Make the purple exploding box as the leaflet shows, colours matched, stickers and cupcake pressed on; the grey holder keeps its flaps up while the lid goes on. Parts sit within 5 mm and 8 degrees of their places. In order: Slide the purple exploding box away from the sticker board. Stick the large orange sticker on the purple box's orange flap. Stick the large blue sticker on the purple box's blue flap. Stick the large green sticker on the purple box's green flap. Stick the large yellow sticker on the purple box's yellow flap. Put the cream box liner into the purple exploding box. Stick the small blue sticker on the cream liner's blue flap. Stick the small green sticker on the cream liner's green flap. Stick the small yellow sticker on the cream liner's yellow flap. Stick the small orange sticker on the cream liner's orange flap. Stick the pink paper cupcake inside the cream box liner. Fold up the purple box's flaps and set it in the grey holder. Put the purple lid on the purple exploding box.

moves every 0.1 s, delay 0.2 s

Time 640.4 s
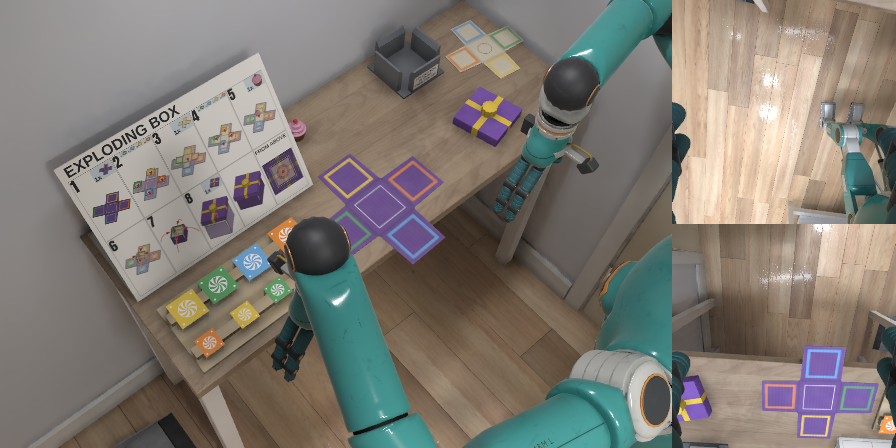C559 R579747418499600499432499427126t500425646i512574647m488574647e629701473 L494739348500600500567500574126t500575645i512426647m488426647e526703285

hold
B501502499
B505506496
B510511493
B514516489
B518521486
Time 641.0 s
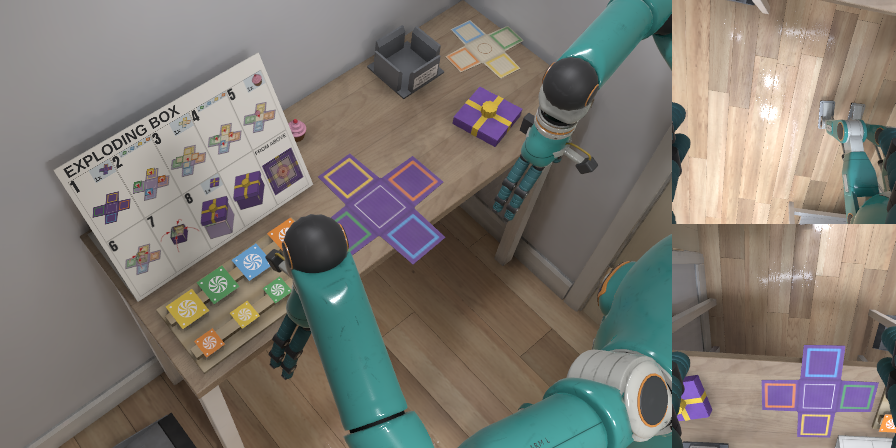C559 R578747418499600499431499427126t500425646i512574647m488574647e629701472 L492738349500600501568500573126t500575645i512426647m488426647e524703285

B522526483
B525529481
B527531479
B529533478
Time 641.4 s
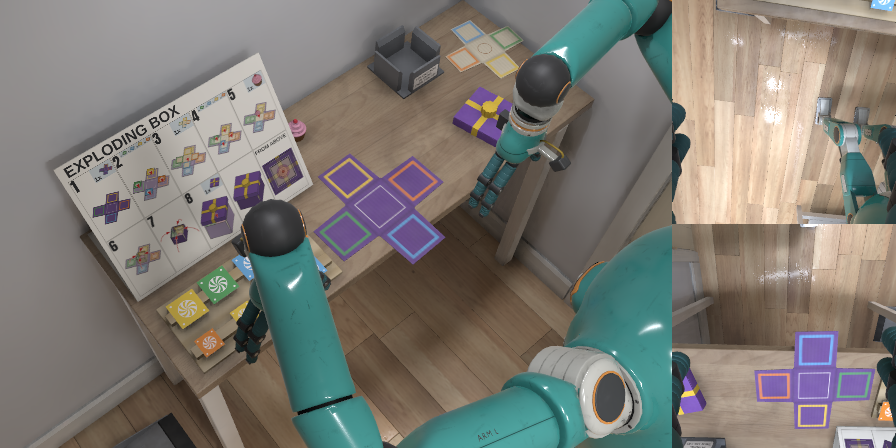C559 R568747420499600499428499430126t500425646i512574647m488574647e622701472 L479738355500600500571500570126t500575645i512426647m488426647e510703289

B530535477
B530535477
B530534477
B528532479
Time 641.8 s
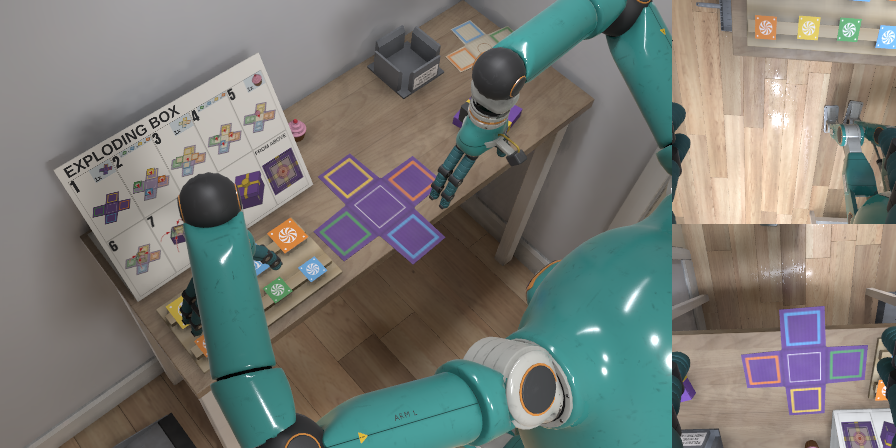C559 R553747423499600499423499436126t500425646i512574647m488574647e611701471 L459739365500600500576500565126t500575645i512426647m488426647e486703296

B526529480
B523526482
B520523485
B516519488
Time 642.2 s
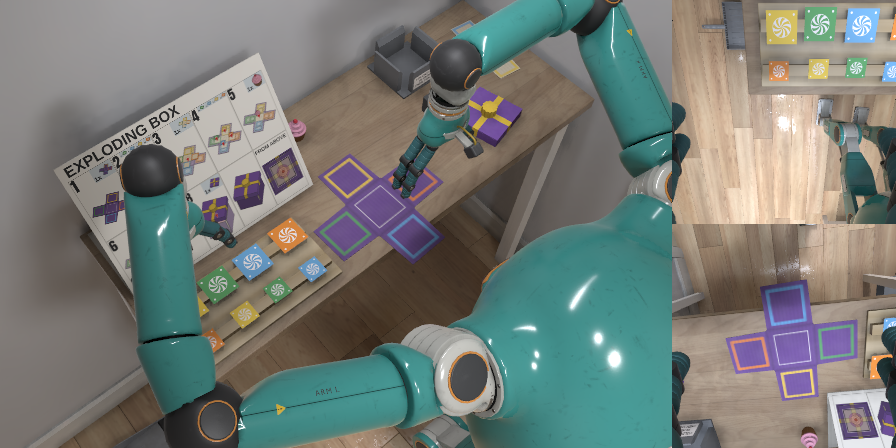C559 R539747427499600499419499441126t500425646i512574647m488574647e600701472 L442739375500600500580500560126t500575645i512426647m488426647e464703305

B511514491
B507508495
hold
hold
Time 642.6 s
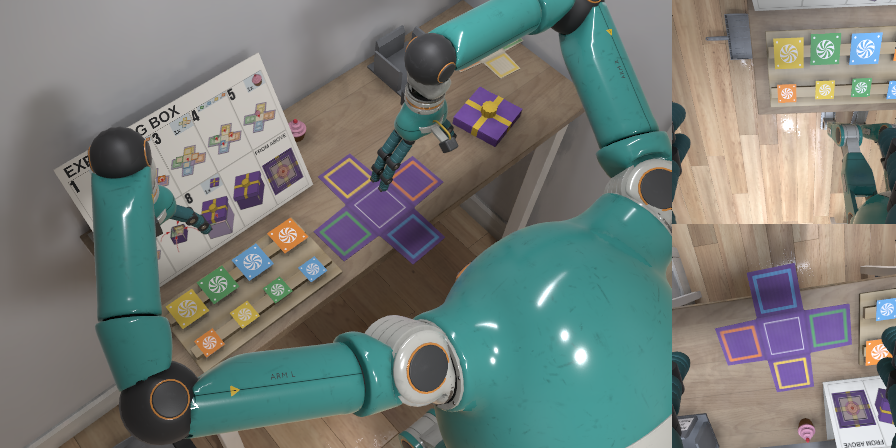C559 R531747430499600499417499444126t500425646i512574647m488574647e593701472 L432739381500600500582499557126t500575645i512426647m488426647e451703311

hold
hold
hold
hold
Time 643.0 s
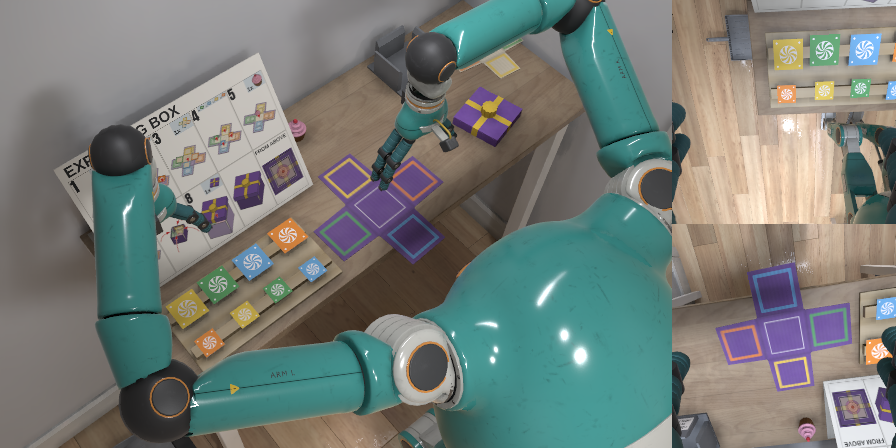C559 R532747430499600499417499444126t500425646i512574647m488574647e593701472 L433739381500600500582500557126t500575645i512426647m488426647e450703312

hold
R500503501
R496519507
R492537513500499500500
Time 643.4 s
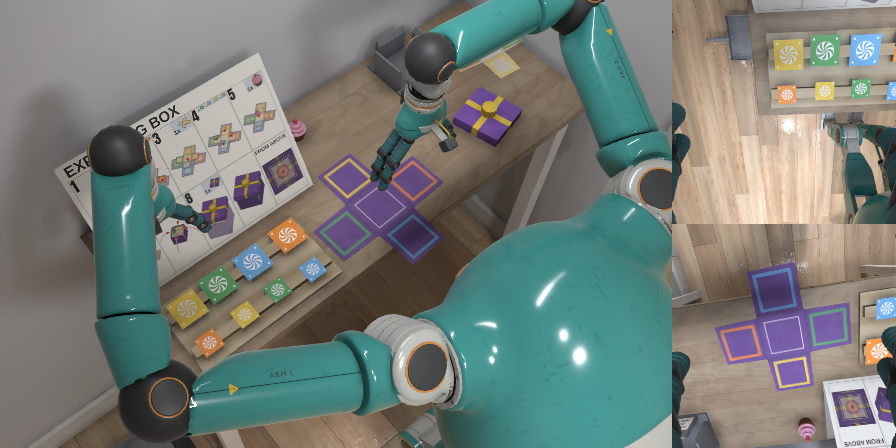C559 R531747430499600499417499444126t500425646i512574647m488574647e592701472 L433739381500600500582500557126t500575645i512426647m488426647e450703312

R491546515500497500500
R491547516500496500500
R490547516500494500500e497526506
R490546516501492500500e496524504
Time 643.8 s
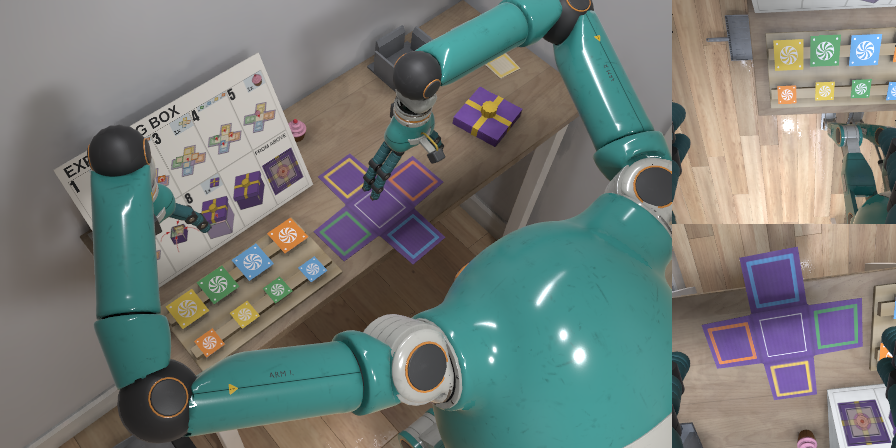C559 R528763435499600499419499441126t500425646i512574647m488574647e592710475 L433739381500600500582500557126t500575645i512426647m488426647e450703312

R492541514501494500500e496523503
R493533512500497500500e497518502
R495529510
R495526509
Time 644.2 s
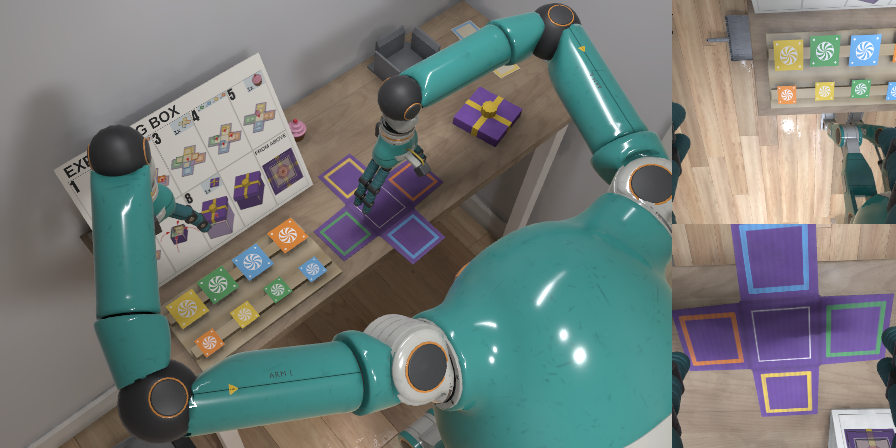C559 R524782442500600500425500434126t500425646i512574647m488574647e590721477 L433739381500600500582500557126t500575645i512426647m488426647e450703312

R495526508
R495523508500499500500
R497514505
R499505502
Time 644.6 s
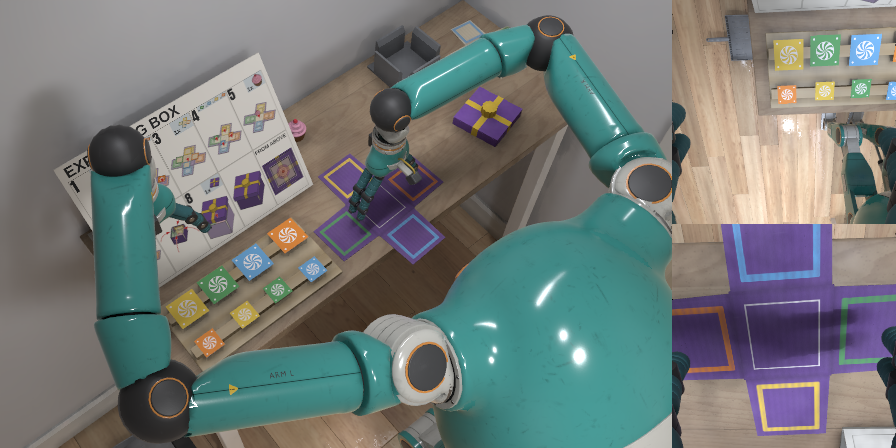C559 R521794446500600500425500434126t500425646i512574647m488574647e589728478 L433739381500600500582500557126t500575645i512426647m488426647e450703312

R500500500
hold
hold
hold
R499509501
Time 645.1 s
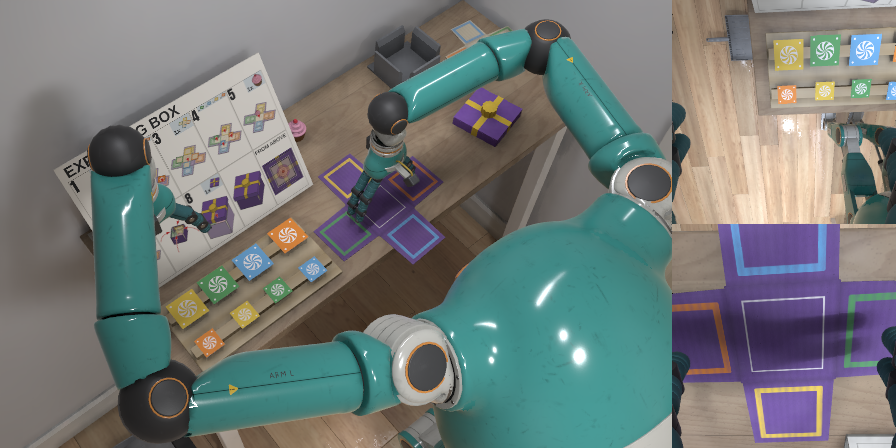C559 R521796447500600500426500433126t500425646i512574647m488574647e589730478 L433739381500600500582500557126t500575645i512426647m488426647e450703312

R498518501
R498522501
R498521501
R500515501
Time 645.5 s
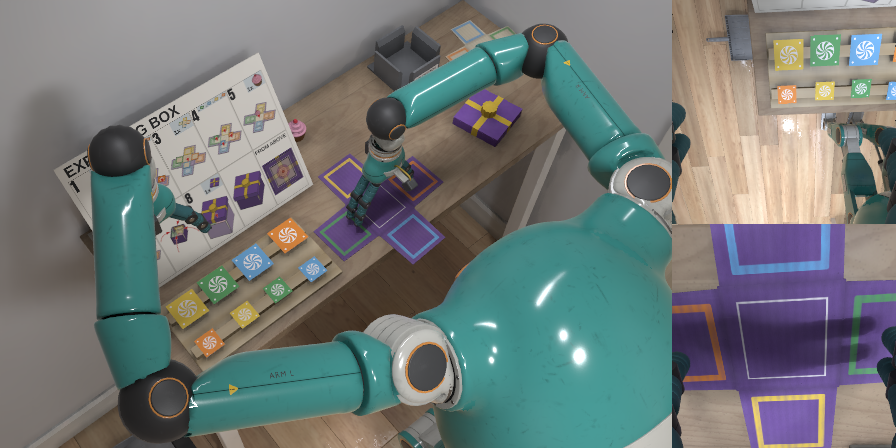C559 R520801447500600500426500433126t500425646i512574647m488574647e588733478 L433739381500600500582500557126t500575645i512426647m488426647e450703312

R500508500
R500505500
R500503501e500498500
R500502506
